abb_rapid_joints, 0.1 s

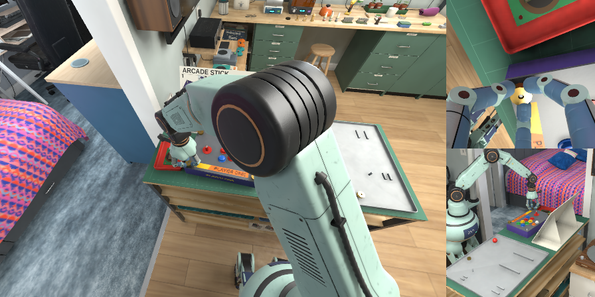R joints -47 37 92 -7 47 99, 360 403 74, 0 0 -100, 68 -73 0, 17, tips 0 -16 145, 16 3 145, -13 12 145. Torso joints 284. Base. Camera 43 220 673, 56 7 -83, 13 -99 0
MoveAbsJ [-47.1,36.7,91.6,-7.3,46.8,99.1], vmax, fine, tool0;
g_MoveTo 17.1;
Set_thumb [0.0,-15.8,145.1];
Set_index [16.1,3.1,144.5];
Set_middle [-12.5,12.1,145.0];
Set_torso [284.1];
Set_base [0.0,0.0,0.0];

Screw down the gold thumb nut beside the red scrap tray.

MoveAbsJ [-47.1,36.7,91.6,-7.3,46.8,97.3], vmax, fine, tool0;
g_MoveTo 15.4;
Set_thumb [1.0,9.0,130.2];
Set_index [-19.7,-0.8,121.6];
Set_middle [10.5,-16.9,121.0];
